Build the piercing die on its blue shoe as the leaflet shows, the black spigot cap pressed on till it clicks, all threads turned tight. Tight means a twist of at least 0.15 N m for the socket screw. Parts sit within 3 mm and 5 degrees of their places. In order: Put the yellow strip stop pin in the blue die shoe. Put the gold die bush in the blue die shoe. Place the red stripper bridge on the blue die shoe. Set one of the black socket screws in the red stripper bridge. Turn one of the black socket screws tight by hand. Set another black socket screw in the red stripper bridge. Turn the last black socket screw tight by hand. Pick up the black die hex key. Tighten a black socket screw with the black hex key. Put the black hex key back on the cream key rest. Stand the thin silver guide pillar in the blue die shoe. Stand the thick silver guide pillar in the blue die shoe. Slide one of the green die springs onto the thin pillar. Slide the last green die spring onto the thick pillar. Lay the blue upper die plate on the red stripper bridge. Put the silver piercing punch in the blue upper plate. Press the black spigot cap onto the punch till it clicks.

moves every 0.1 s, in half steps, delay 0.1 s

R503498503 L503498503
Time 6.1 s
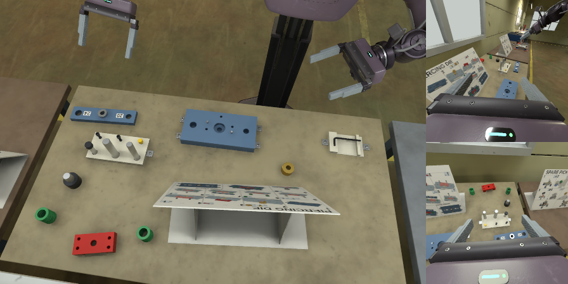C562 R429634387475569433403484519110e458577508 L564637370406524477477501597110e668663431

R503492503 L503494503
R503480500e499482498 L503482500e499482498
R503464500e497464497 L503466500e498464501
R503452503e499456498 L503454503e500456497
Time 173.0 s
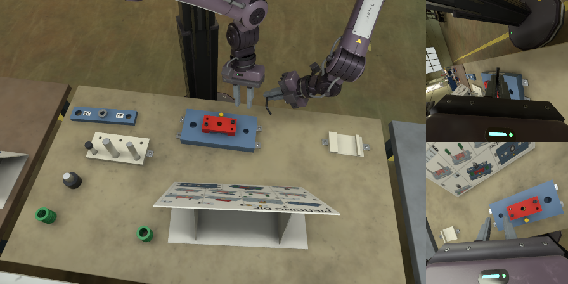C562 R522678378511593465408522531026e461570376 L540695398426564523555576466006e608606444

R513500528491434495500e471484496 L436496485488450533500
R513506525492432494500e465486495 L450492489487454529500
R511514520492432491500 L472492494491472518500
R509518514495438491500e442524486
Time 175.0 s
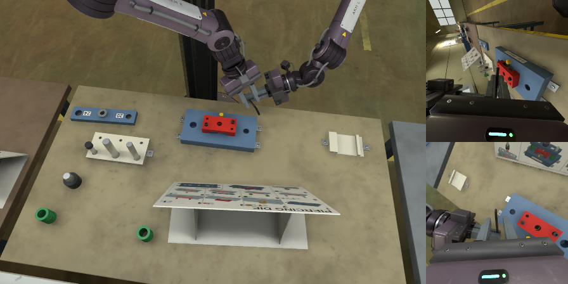C562 R530686384543588479417529453026e446577372 L525694395410541485544587478006e611618464

R510524497e510526500
R504514499e499524498
R500502500
hold
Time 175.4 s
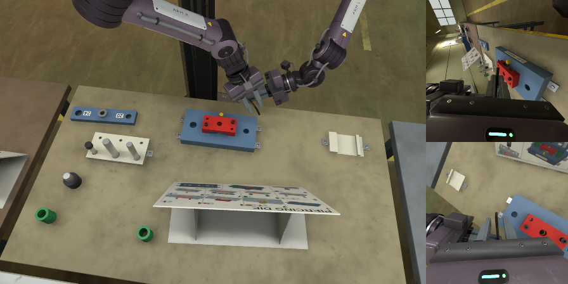C562 R533691383543588479417529453026e448582372 L526694395410541485543587478006e611618464

R498498501500498500474
hold
hold
hold
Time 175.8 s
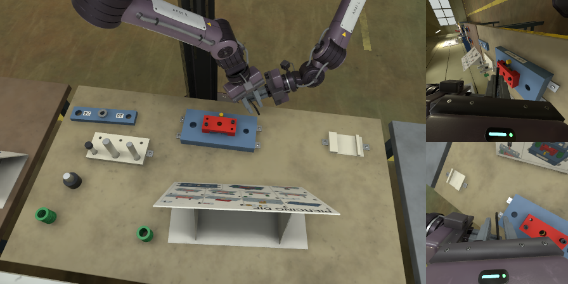C562 R533691383543588480417529452026e448582372 L525694395410541485543587478006e611618464

hold
hold
hold
hold
hold
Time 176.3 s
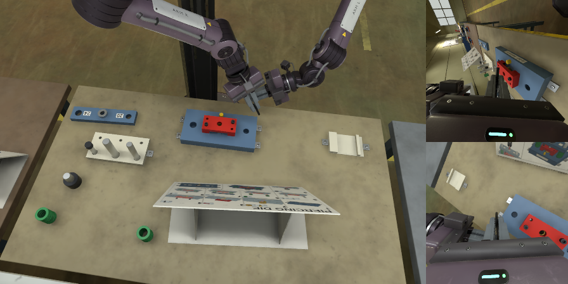C562 R533691383543588479417529452006e448582372 L525694395410541485543587478006e611618464

hold
hold
hold
L497498503500500500522
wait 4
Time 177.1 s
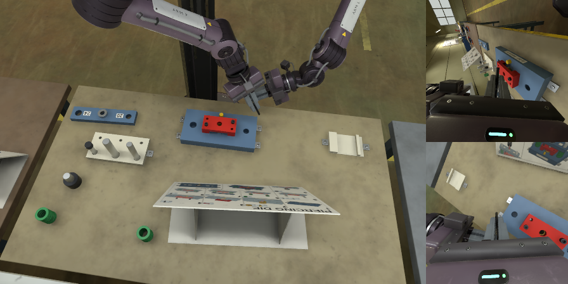C562 R533691383543588480417529452005e448582372 L525694395410541485543587479014e611618465

hold
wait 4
L497500500
hold
hold
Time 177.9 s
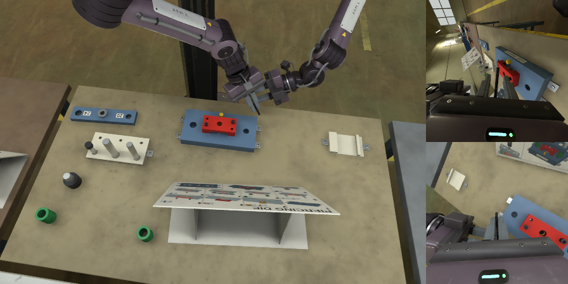C562 R533691383543588479417529452005e448582372 L525694395410541485543587479028e611618464

hold
L519488505
L544478510
L563472511
R494500502498500501500 L572468509
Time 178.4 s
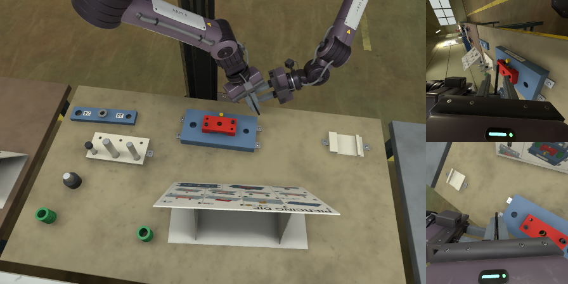C562 R533691383543588480417529452005e448582372 L530692395410541485544587479028e613616467

R475508505499494508500 L565472507
R455514508500488516500e486506496 L548480505
R436516511498484520500e476508496 L523488502
R428516513496482524500e485502497
